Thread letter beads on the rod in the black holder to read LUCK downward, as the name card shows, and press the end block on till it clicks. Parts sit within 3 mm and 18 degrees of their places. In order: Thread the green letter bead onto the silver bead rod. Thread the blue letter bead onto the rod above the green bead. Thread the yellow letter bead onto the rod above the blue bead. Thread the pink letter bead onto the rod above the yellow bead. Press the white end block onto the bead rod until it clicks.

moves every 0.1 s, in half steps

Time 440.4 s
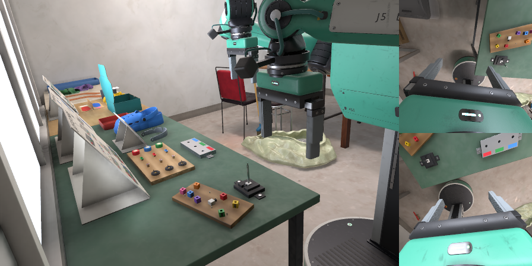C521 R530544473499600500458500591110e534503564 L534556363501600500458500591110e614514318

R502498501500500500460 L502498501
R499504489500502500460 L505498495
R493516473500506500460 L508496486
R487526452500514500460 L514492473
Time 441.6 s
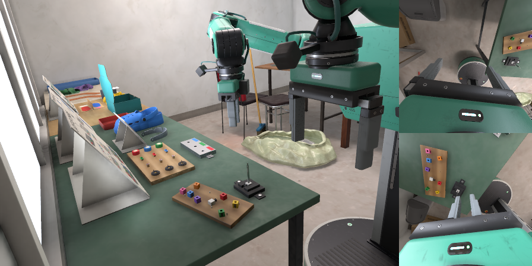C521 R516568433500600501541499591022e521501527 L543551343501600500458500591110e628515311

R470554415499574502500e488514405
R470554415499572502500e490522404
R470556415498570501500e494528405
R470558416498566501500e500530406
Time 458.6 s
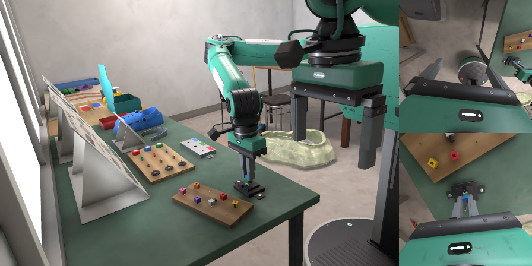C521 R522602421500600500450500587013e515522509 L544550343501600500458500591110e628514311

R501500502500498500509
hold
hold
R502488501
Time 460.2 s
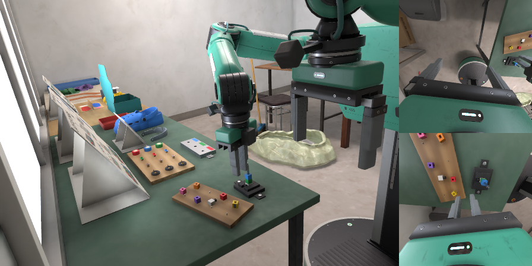C521 R515590407501600500575499566022e518512497 L544550343501600500458500591110e628514311

R488516478499594502500e507498467
R488518478499594502500e509498463
R490520476500594500500e509502463
R488526478500590500500e508508465
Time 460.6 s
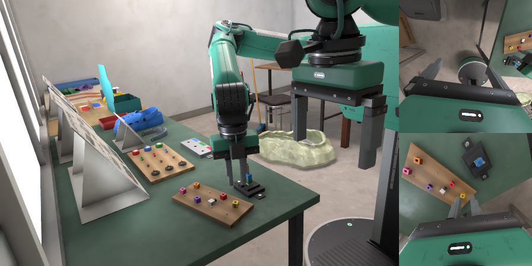C521 R512595401500600501600500501022e520511490 L544550343501600500458500591110e628514311

R488534478499578502500
R490534483499554502500
R496530493498524499500
R501520498498506499500
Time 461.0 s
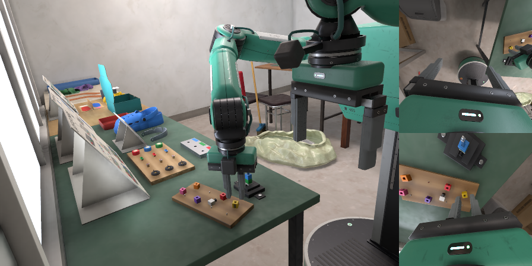C521 R510602398500600500595500468022e521514484 L544550343501600500458500591110e628515311

R499510502
R499504502
hold
hold
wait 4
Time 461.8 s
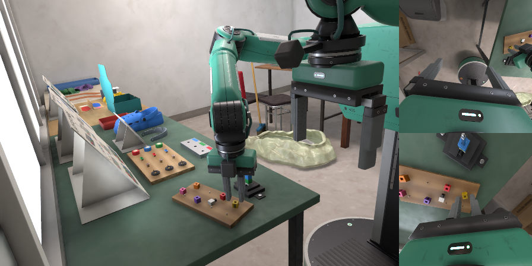C521 R510604398500600500595500468022e521515484 L544550343501600500458500591110e628515311

R501504502
R499510504
R499512504
R499512504
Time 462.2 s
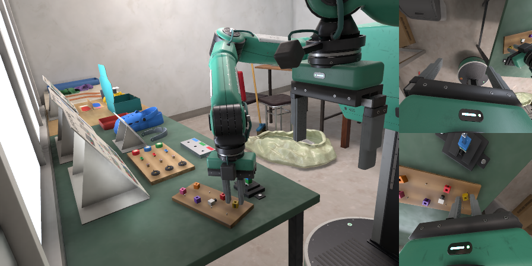C521 R510606398500600500595500468022e520516484 L544550343501600500458500591110e628515311

R501510502
R501506502
hold
hold
hold
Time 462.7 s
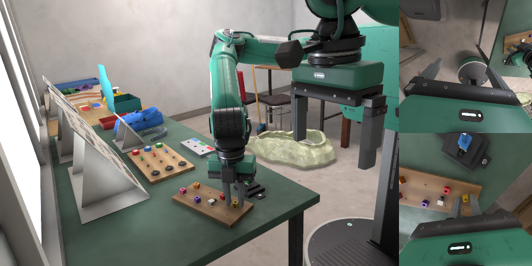C521 R510607398500600500595500468022e520517483 L544550343501600500458500591110e628515311

R501498502500500500478
hold
hold
hold
R503488503
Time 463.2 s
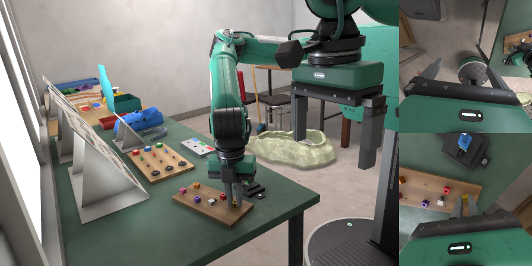C521 R510607398500600500595500468013e520517483 L544550343501600500458500591110e628515311

R505468505500496500500
R507452512500474500500
R510448522500440500500
R513454527500416500500e496484530
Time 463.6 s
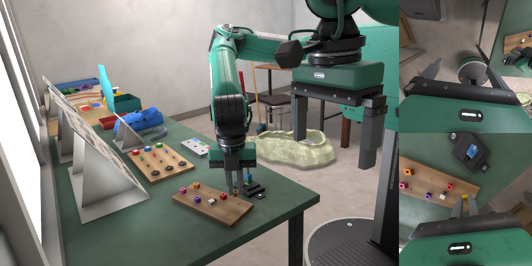C521 R511599400500600500600500490013e520513488 L544550343501600500458500591110e628515311

R511462526500406500500
R512468522500406500500
R512472522500406500500
R514472525500406500500
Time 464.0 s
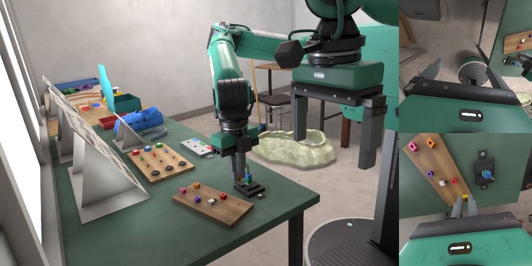C521 R514592405499600500581500558013e519512494 L544550343501600500458500591110e628515311

R514474525500406500500e495502526
R513476527500404500500e495502526
R515476527501406498500e495504526
R516476530501406498500e496502530
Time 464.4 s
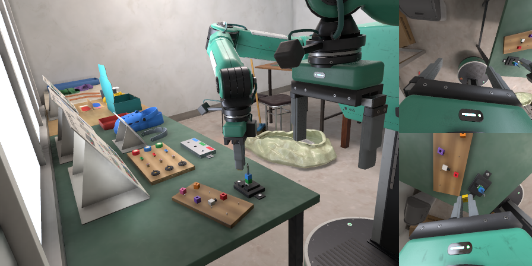C521 R516587411500600500523500597013e517512501 L544550343501600500458500591110e628514311

R518476530500406500500
R519478537500412500500
R523484542500424500500
R521496537500448500500
